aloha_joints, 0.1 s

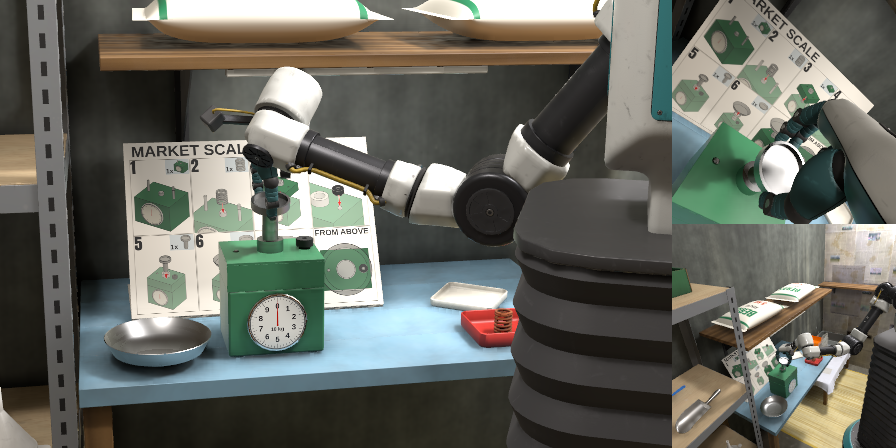R joints 30 6 78 -37 -83 57, 564 -384 230, 6 -20 -98, 44 -87 21, 50, tips 15 13 125, 24 77 125, 6 79 125, -10 42 56, -22 42 51. Torso joints 433. Base. Camera 62 1148 620, 24 -94 -26, -97 -25 1
[0.524, 0.105, 1.353, -0.652, -1.450, 1.002, 0.52, 0.015, 0.013, 0.125, 0.024, 0.077, 0.125, 0.006, 0.079, 0.125, -0.010, 0.042, 0.056, -0.022, 0.042, 0.051, 0.433, 0.000, 0.000, 0.000]

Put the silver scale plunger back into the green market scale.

[0.521, 0.110, 1.350, -0.642, -1.444, 1.009, 0.36, 0.016, 0.037, 0.121, 0.023, 0.065, 0.123, 0.006, 0.065, 0.122, -0.011, 0.043, 0.056, -0.022, 0.042, 0.051, 0.433, 0.000, 0.000, 0.000]
